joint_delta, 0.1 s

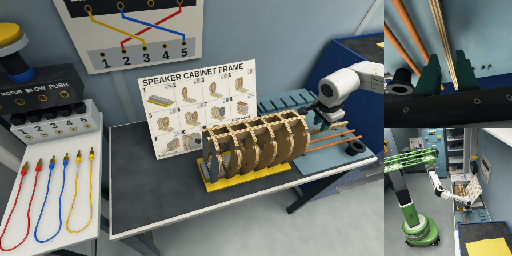R joints 106 79 -111 71 -115 67 -85, 492 -561 64, -15 -30 -94, 88 -48 1, 26. Torso joints 445. Base. Head -44 50. Camera 497 141 625, 46 -45 -77, -69 -72 0

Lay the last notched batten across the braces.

R499497499496499497499500
